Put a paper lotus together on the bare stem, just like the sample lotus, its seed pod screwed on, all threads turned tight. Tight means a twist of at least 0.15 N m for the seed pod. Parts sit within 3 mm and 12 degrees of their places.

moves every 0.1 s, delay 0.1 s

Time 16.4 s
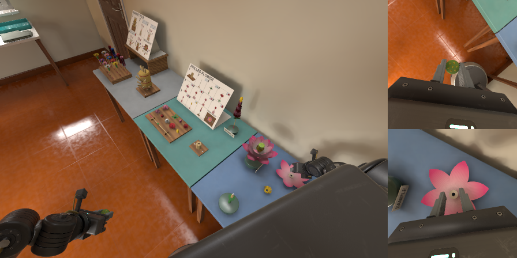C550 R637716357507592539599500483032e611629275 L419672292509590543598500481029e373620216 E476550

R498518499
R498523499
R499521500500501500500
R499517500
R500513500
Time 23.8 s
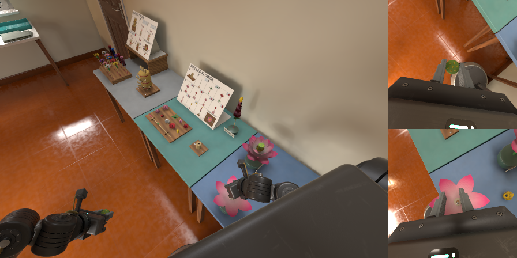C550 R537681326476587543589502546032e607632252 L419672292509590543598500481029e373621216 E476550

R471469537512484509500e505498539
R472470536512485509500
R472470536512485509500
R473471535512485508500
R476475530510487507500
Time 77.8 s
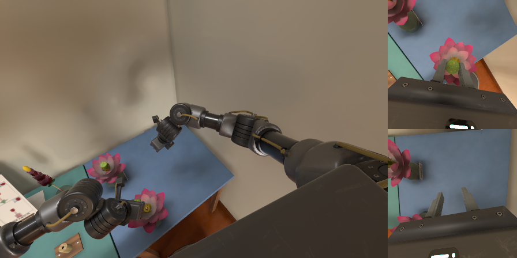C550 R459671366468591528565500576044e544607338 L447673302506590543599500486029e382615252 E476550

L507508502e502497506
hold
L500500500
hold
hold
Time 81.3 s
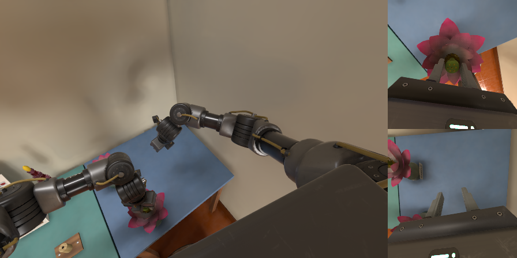C550 R459671366468591528565500576044e544607338 L450688302500600501600500504039e397604277 E476550

L499500499500446500500e501474517
L499499499500445500500e501486509
L500499500500444500500e500494504
L500500500500444500500e500499501
L500500500500445500500e500501499
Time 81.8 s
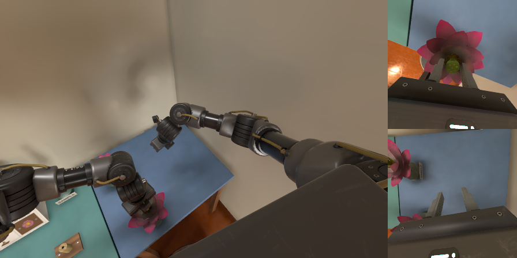C550 R459671366468591528565500576044e544607338 L450687302500600500558500581039e397594284 E476550

L500500500500445500500e500500500
L500500500500445500500
L500500500500445500500e500499501
L500500499500448500500
L500499500500465500500e500498501
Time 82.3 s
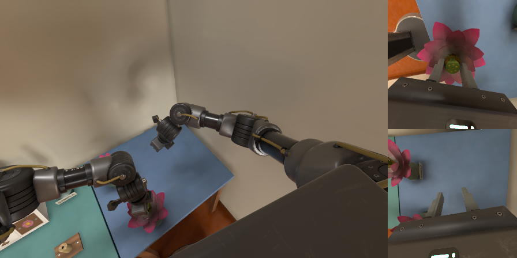C550 R459671366468591528565500576044e544607338 L450687302500600500471500596039e397595283 E476550

hold
hold
L500500500500500500461
hold
hold
hold
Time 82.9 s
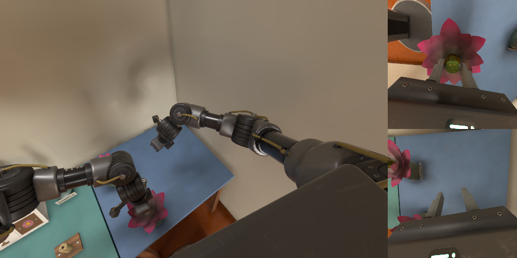C550 R459671366468591528565500576044e544607338 L450687302500600500451500587034e397595283 E476550

hold
hold
L500500500500501500500
L500501500500504500500
L500503500500511500500
L500503500500528500500
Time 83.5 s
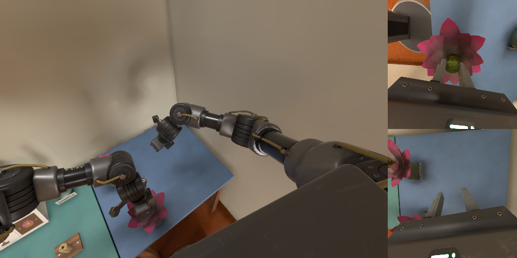C550 R459671366468591528565500576044e544607338 L450687302500600500454500589029e397595283 E476550

L500503500500545500500
L500503500500555500500
L500503499500558500500e504486509
L500503499500559500500
L500503499500560500500
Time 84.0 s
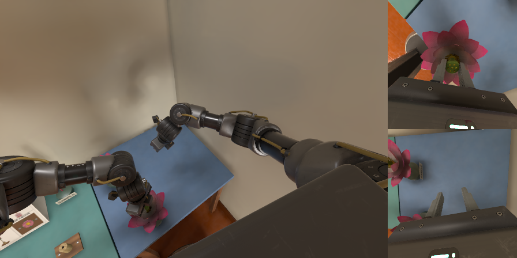C550 R459671366468591528565500576044e544608338 L450688302500600500529500596029e398590286 E476550

L500503499500560500500
L500503499499559500500e508485510
L500503499499559500500
L500503499500560500500
L500503499500559500500e507492506
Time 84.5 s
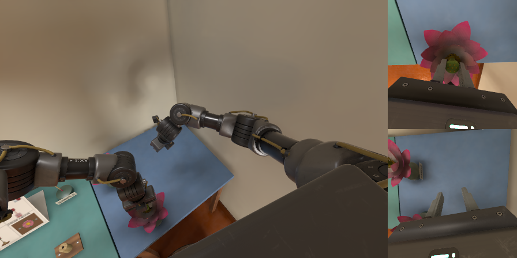C550 R459671366468591528565500576044e544608338 L450688302500600500596500529029e401583291 E476550

L500503499500559500500e505495504
L500503499499559500500e501502500
L500503499499559500500e501503499
L500503499500559500500e499504498
L500503499500559500500
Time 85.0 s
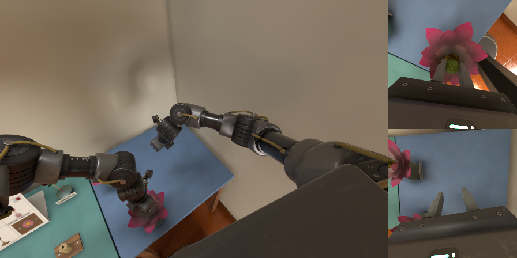C550 R459671366468591528565500576044e544608338 L450688302500600500578500437029e403580293 E476550

L500503499500559500500e501501500
L500503499500559500500e499505498
L500503499500559500500e498504498
L500503499500559500500e500504499
L500503499500559500500
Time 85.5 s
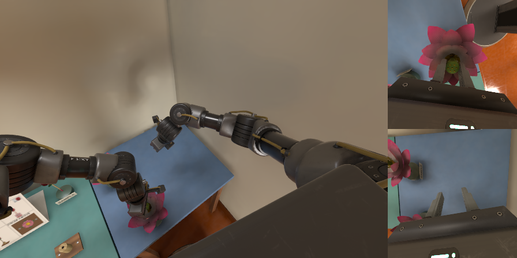C550 R459671366468591528565500576044e544608338 L450688302500600500492500400029e403580293 E476550

L500503500500555500500
L500503500500538500500
L500503500500518500500
hold
hold
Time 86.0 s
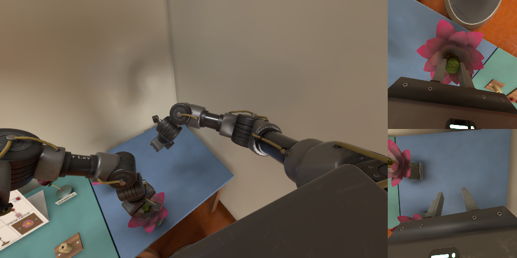C550 R459671366468591528565500576044e544607339 L450688302500600500435500424029e404577294 E476550

L500503500500500500510
hold
hold
hold
L500499499500497500500
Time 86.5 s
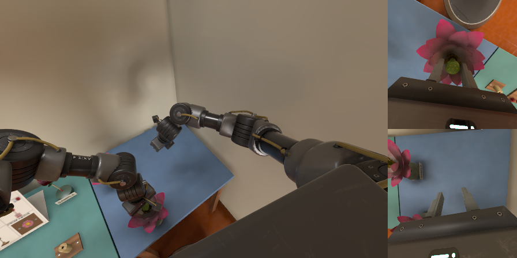C550 R459671366468591528565500576044e544607338 L450688302500600500435500424039e405577294 E476550

L500499499500478500500
L500499499500457500500
L500500500500444500500
L500500500500441500500
L499499500500441500500
